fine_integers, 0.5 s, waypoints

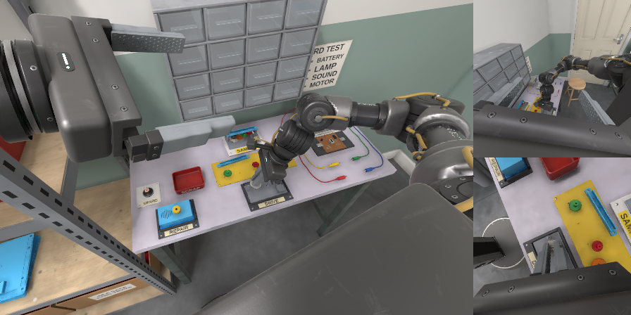R 430 -266 55, 15 39 -91, 93 -37 0, 9. L 321 -92 525, 11 -95 -30, -96 -3 -27, 110. Camera 117 -35 660, 55 -29 -78, -46 -89 0
43041,-26631,5540,-23555,-16055,-5213,872,32117,-9171,52533,13640,-16153,12969,11000

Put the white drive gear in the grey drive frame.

43088,-26635,4309,-23561,-16054,-5226,0,32115,-9175,52534,13639,-16151,12971,11000
